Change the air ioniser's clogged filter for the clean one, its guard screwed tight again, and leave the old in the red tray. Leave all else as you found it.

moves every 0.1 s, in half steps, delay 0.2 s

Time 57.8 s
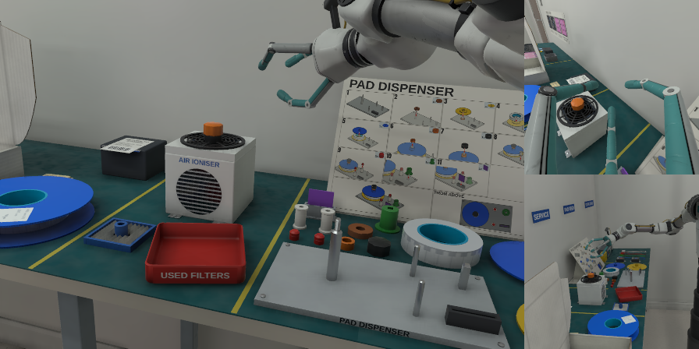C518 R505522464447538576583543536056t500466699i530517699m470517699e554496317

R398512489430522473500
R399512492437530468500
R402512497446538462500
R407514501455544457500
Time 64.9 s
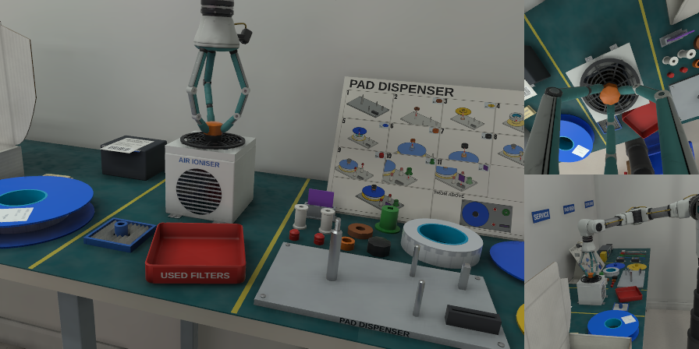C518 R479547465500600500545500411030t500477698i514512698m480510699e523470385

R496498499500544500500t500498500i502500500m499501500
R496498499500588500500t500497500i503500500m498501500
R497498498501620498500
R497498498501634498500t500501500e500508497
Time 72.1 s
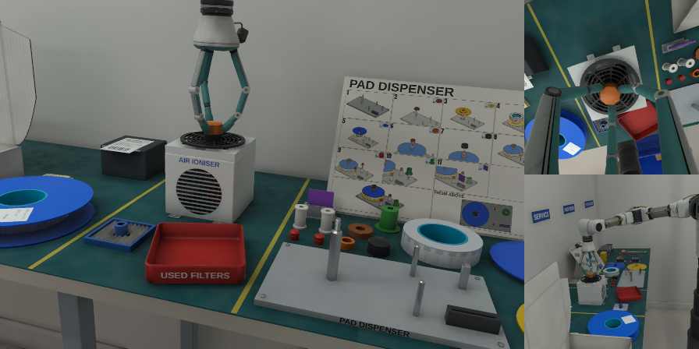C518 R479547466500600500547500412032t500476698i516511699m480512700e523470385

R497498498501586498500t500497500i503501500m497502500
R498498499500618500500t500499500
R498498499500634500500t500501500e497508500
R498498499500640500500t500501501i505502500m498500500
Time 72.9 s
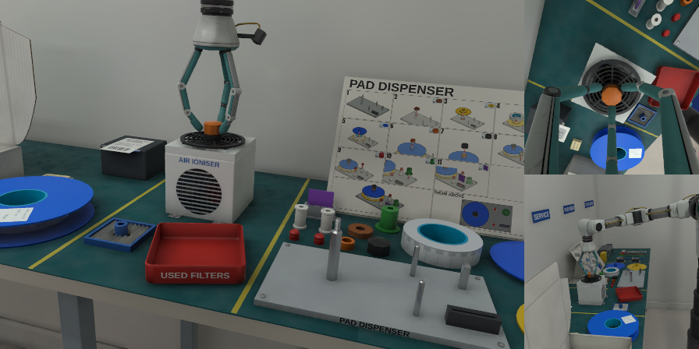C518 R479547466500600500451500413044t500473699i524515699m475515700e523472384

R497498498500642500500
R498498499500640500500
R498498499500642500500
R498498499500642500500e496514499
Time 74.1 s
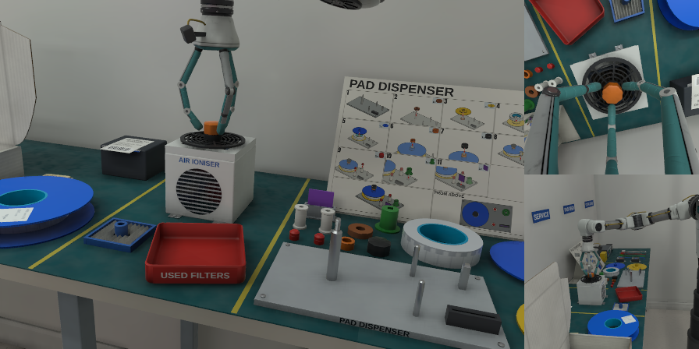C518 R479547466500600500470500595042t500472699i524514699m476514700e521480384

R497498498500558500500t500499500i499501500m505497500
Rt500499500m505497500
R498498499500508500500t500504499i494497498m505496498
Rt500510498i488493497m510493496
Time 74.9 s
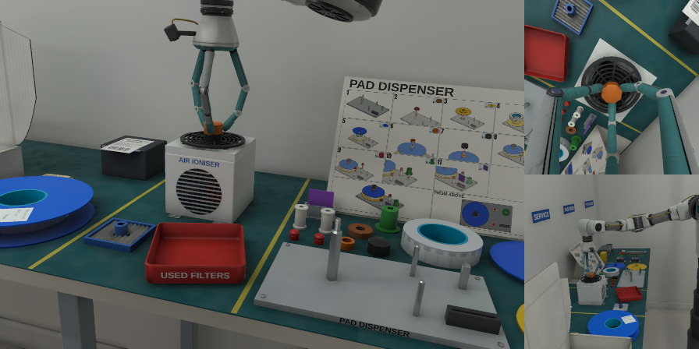C518 R479547466500600500523500597031t500477699i520512699m483511699e520482384

R495496496500382500500i489491496m513492495
R497496498500366500500t500509498m513493496
R497496498500362500500t500510498i488489496m515492495
R497496498500358500500t500511497i487488495m517490494
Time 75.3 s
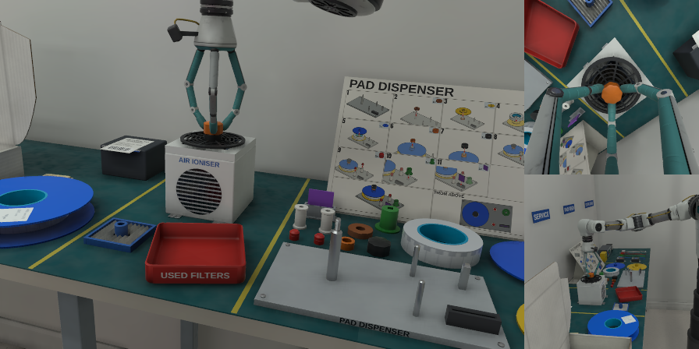C518 R479547466500600500487500599031t500478699i519513699m483511699e521480384

R498496496501358498500t500513496i485487494m519489493e505478504
R498496496500358500500
R498496496500358500500
R498496496498358499500m518490494
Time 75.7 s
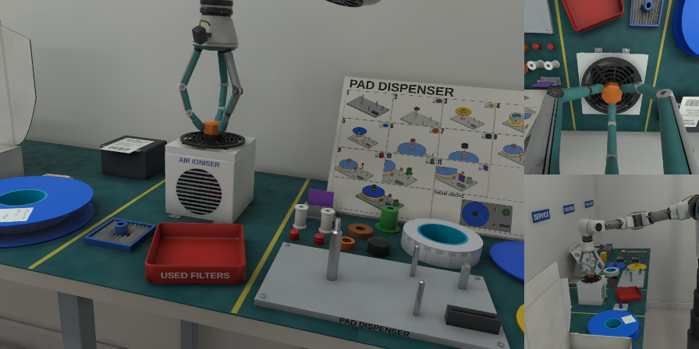C518 R479547466500600500422500563030t500478699i519513699m483511699e522478384

R498496496500358497500
R498496496501358498500e503482502
R498496496500358500500
R501496496500356500500
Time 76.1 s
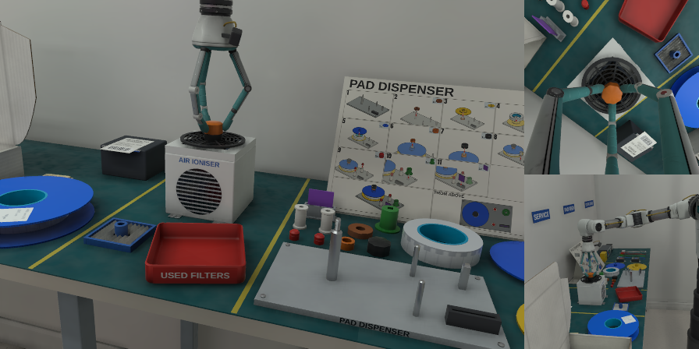C518 R478547466500600500401500490030t500479699i519513699m483511699e522475384

R501496496498356499500
R500496497501358498500i486486494m519490493
R501496498501358498500e500488503
R501496498501358498500
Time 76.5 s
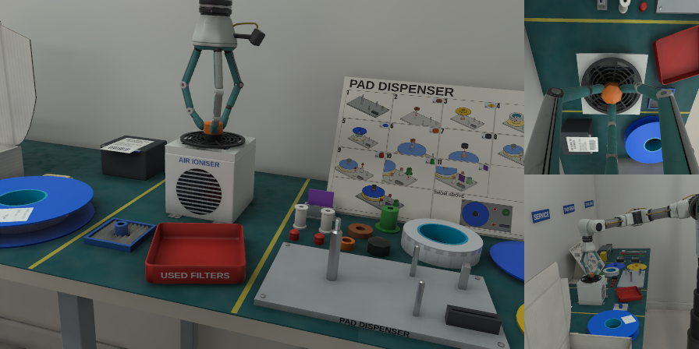C518 R478547466500600500437500423030t500478699i518513699m483511699e523473384

R501496498500358500500
R503496500500366500500t500509497i490490496m514493495
R503496500500402500500t500503499i496497499m505498499
Rt500499500i501500500m499500500
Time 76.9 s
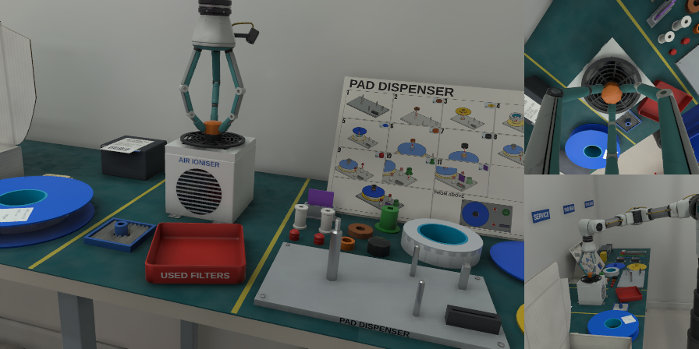C518 R478547465500600500519500402030t500478699i519512699m483511699e523471384

Rt500499500i501501500m499501500
R500496500501502498500t500499500i502501500m499501500e499496502
R498498499501544498500t500498500i503501500m499501500e499498502
R497498498500586500500t500496500i503501500m498502500
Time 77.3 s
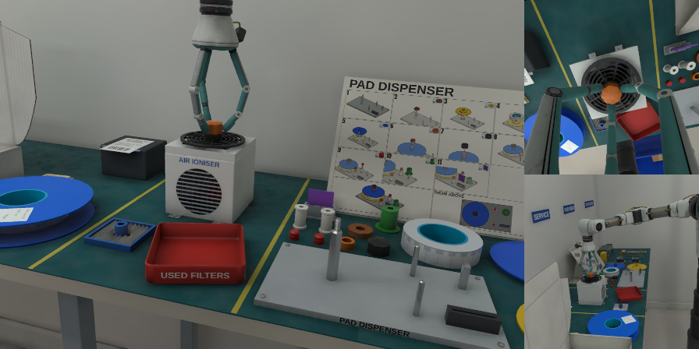C518 R479547465500600500549500413034t500476699i519513699m480511700e523470384

R497498498500618500500t500497500m498502499
R496498499500632500500t500499500
R496498499500638500500t500501500i501500500e497508500
R497496498500640500500t500500501i502500500m498501500
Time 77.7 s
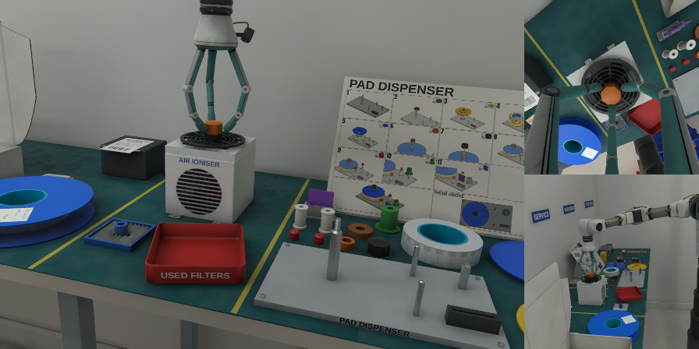C518 R479547466500600500507500400041t500472699i523515699m478514699e523471384

R498496499500642500500
R498496499500642500500t500499500
R498498499500642500500t500499500m499500501
R496498499500640500500e496514499
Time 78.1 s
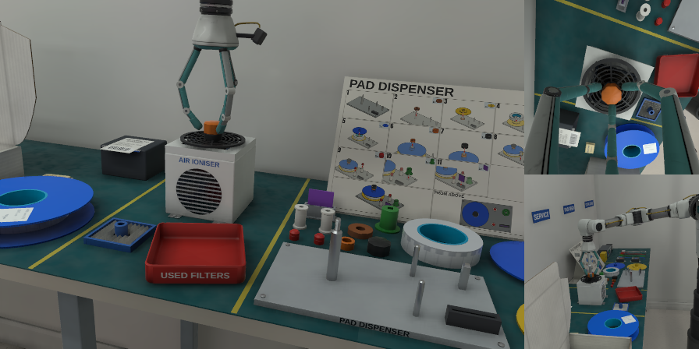C518 R479547466500600500436500423043t500472700i524515699m476515699e523473384

R497498498500640500500
R497498498500640500500
R498498499500642500500
R497498498500642500500e496516499
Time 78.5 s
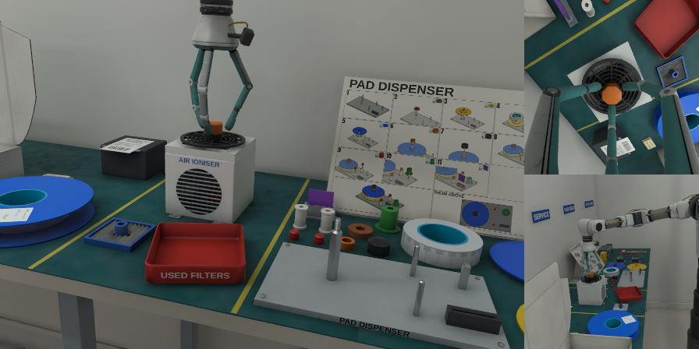C518 R479547466500600500401500490044t500471700i524515699m475515700e522475384

R497498498500642500500
R498496499500640500500
R498498499500640500500e494514501
R498498499500640500500t500503500i498499500m503498500
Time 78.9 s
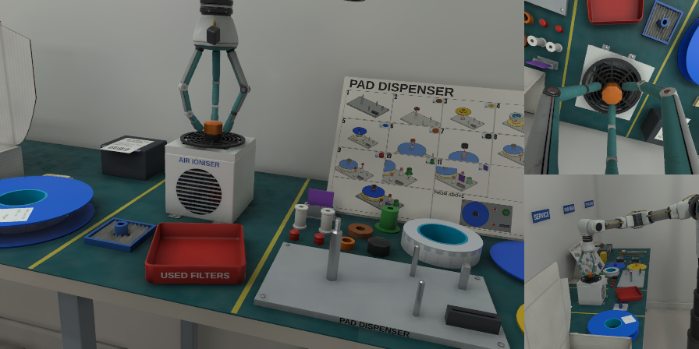C518 R479547466500600500416500555044t500471700i524515699m475515700e522477384

R497498498500640500500t500505500i497497501m505497500
R497498498500634500500t500505500m505497500
R497496498500600500500t500505500i496497500m505497500
R497498498500560500500t500501500i494497500m505497500
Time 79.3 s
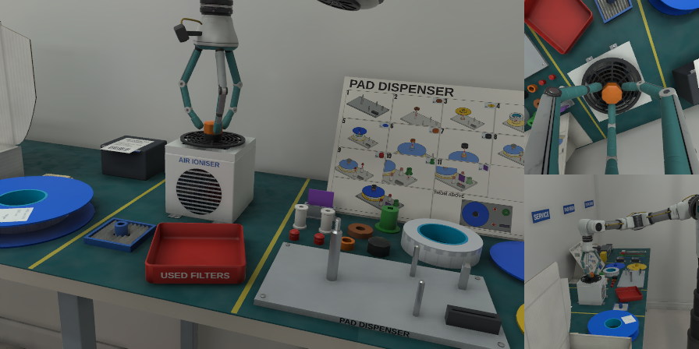C518 R479547466500600500487500599037t500475700i522513700m479513700e521480384

Ri498500499m501498499
R498498499501512498500t500506498i491497497m507494497
Rt500511497i486494495m513491495
R498496499500496500500
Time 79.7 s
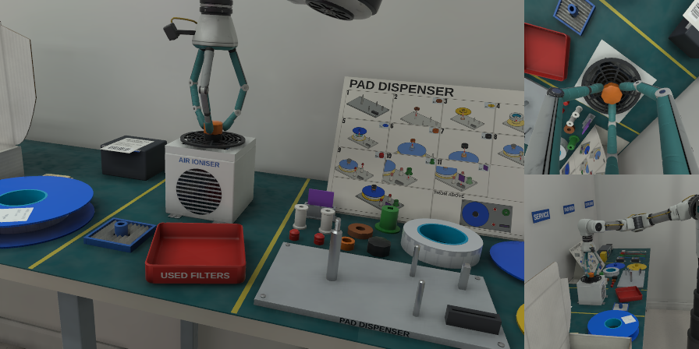C518 R479547466500600500522500598034t500476700i521511700m481512700e520482384

R498496499500460500500e503488502
R498496499500416500500
R500496497500382500500m514493495
R500496497500366500500t500511497i486492496m516492495
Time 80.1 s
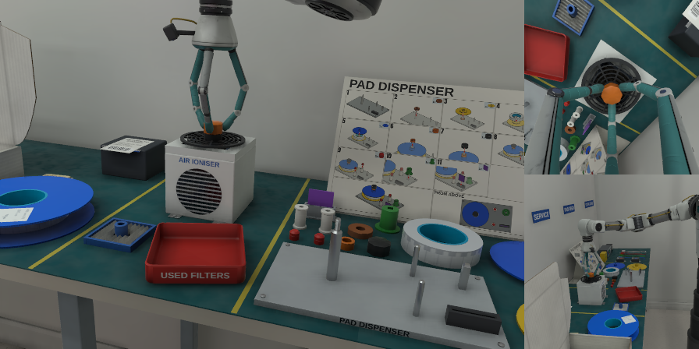C518 R478547466500600500513500599031t500478699i520511699m481511700e521481384

R498496499500360500500t500512497i484491495m518491494e505478504
R498496499501358498500
R498496499501358498500m517490494
R498496499500358500500t500512496i483491494m518489493
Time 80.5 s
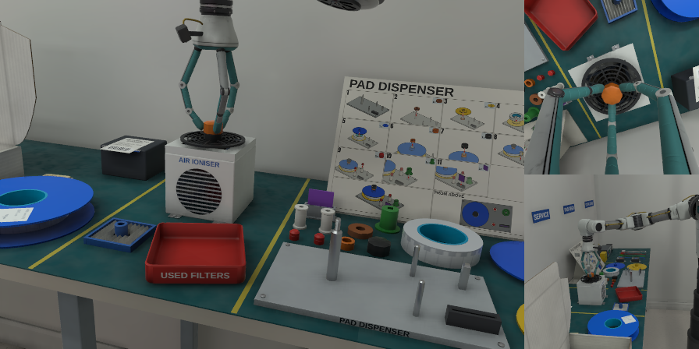C518 R479547466500600500453500588031t500479699i520510699m482512700e522479384

R498496499498356499500
R498496499498356499500e500482503
R498496499500356500500m517490494
R498496499500358500500
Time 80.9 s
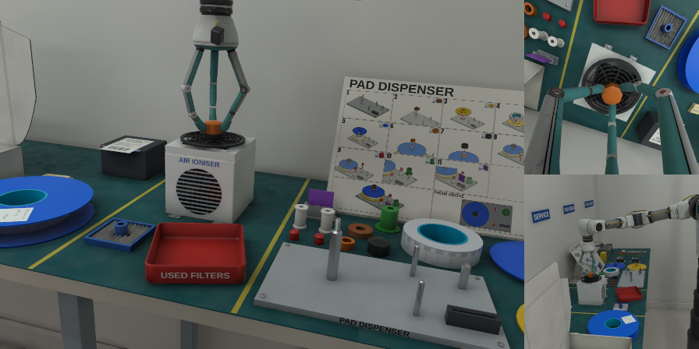C518 R479547466500600500402500520030t500479699i520511699m482512699e522475384

R497496498500358500500i482490494m519490494
R497496498501358498500m519490493e502482504
R497496498501356498500
R497496498500356500500
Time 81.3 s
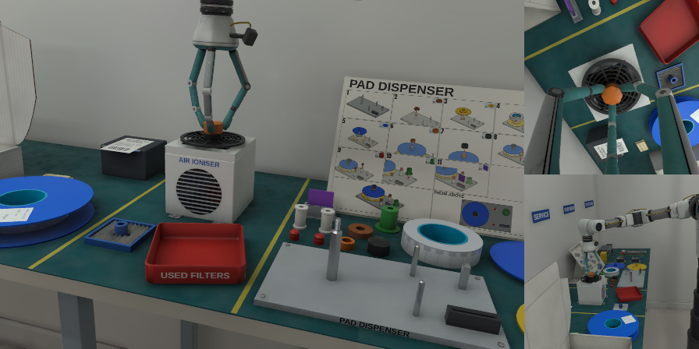C518 R479547466500600500412500453030t500479699i519511699m481512700e523474384

R497496498500356500500
R498496499500356500500
R497496498500356500500e502484501
R497496498500364500500
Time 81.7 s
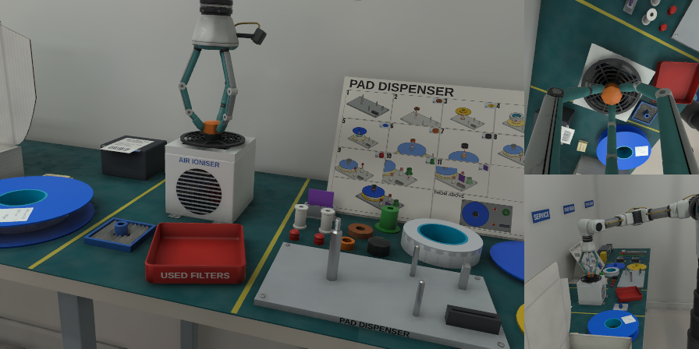C518 R479547466500600500470500404030t500479699i519510699m481511699e523471385

R498492496501400498500
R498486496
hold
R498492499t500510497i485493495m517491494
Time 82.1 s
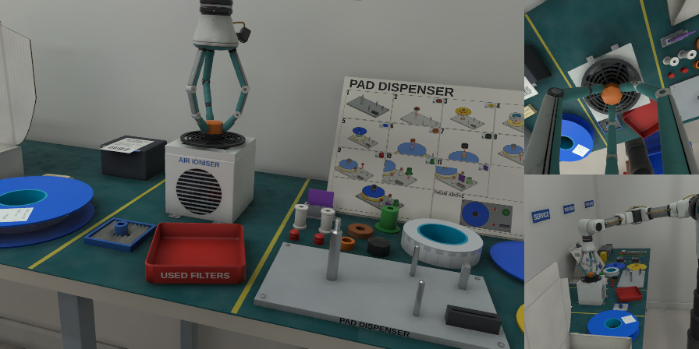C518 R479547466500600500542500409030t500479699i520510699m482512699e523469385

Rt500508498i488495496m514493495
hold
Ri487495496
hold
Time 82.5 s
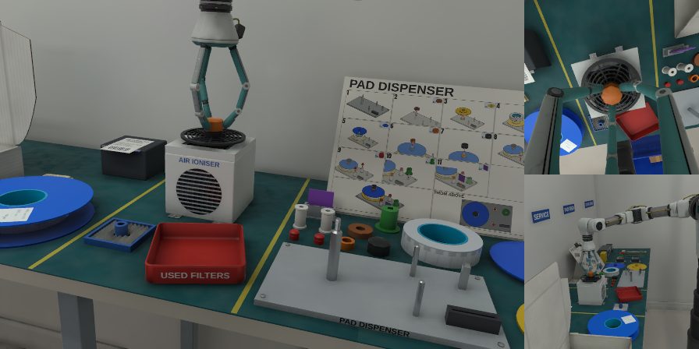C518 R479545466500600500551500414031t500478699i520510699m482512699e523468385

R498492499
R498472499
R494450498
R470430503
R440422507500502500500
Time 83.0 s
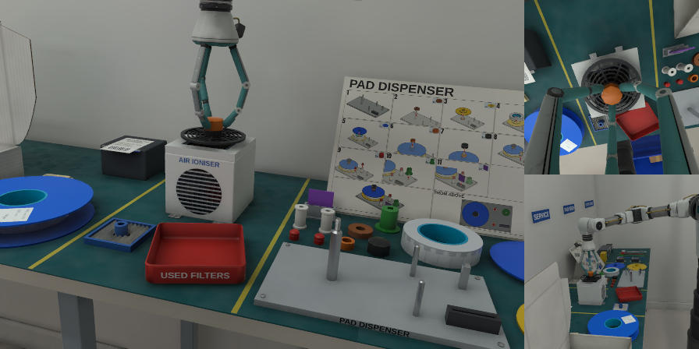C518 R479545466500600500551500414031t500479699i520510699m482512699e523468385

R403438513500510500500
R378460516498516499500
R364482518498524499500e411488549
R360496521500528500500
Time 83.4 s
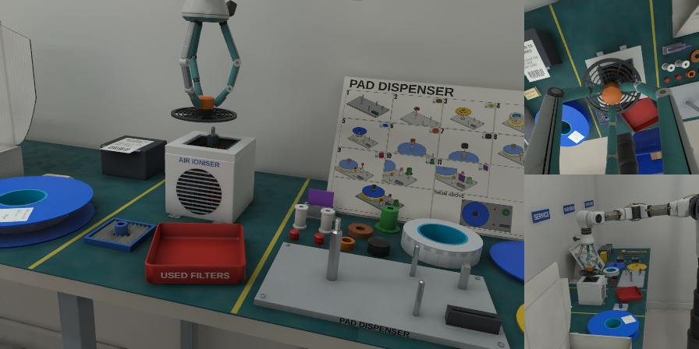C518 R469533467500600501548500413031t500479699i520510699m482512699e517463390

R367522518500532500500
R378548516500532500500
R409584512500532500500
R437610508502528501500
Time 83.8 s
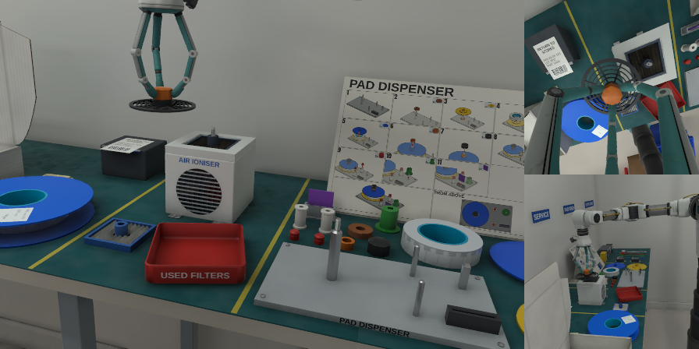C518 R448534471500600500534500406031t500479699i520510699m482512699e501464397

R466628502502522501500
R484634498502514501500e474568495
R494638498
R497636498
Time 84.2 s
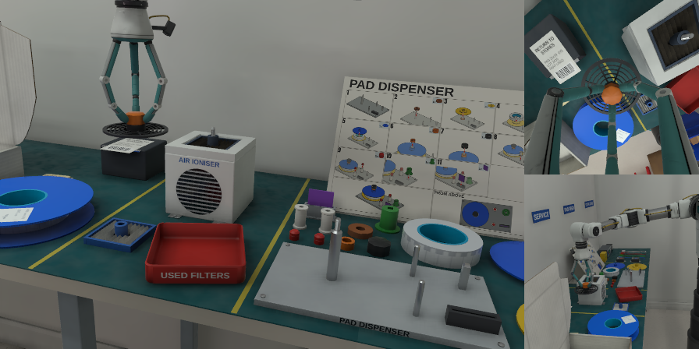C518 R438551472500600499520499402031t500479699i520510699m482512699e493474399

R497626498
R498610499
R500584497
R498558496
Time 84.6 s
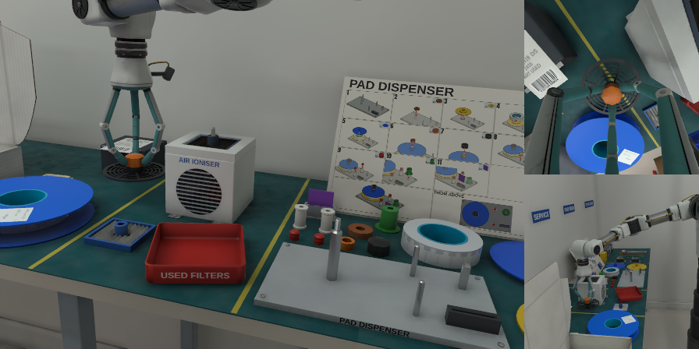C518 R438570472500600499518499402031t500479699i520510699m482512699e490482397

R497532498
hold
R498504499
hold
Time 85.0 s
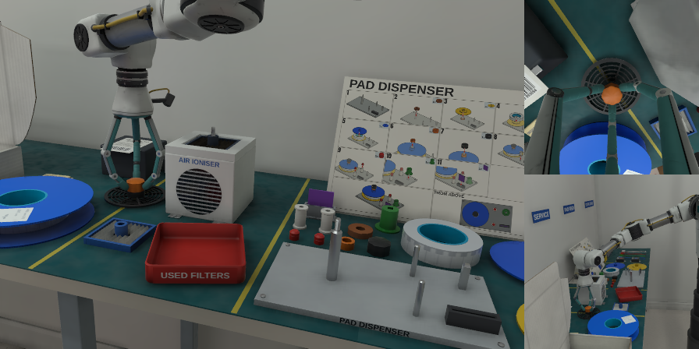C518 R438582472500600500518500402031t500479699i520510699m482512699e486488396

hold
Rt500504499i493498498m508496498
Rt500500501i500500501m500500501
R498498499t500499500i501500500m499500500
Rt500498500i501501500m499501500
Rt500498499i501501499m498501499
R498492499t500497500i502502500m498501500
R497464498t500494500i505503500m494503500
R497430498t500501501i498500500m501498500e522464507
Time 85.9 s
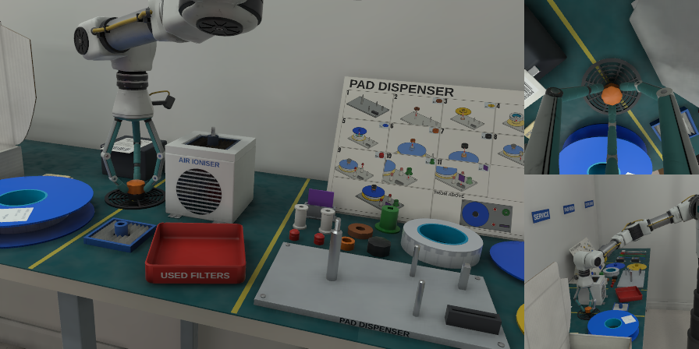C518 R438583472500600500518500402036t500476699i522511699m480513700e486488396

R498394496508502499500t500504500i494497499m505496499e544448508
R499370494517502498500t500501500i498500500m501498500e563438502
R499360492529502494500t500501500i499500500m501499500
R504360488539500491500
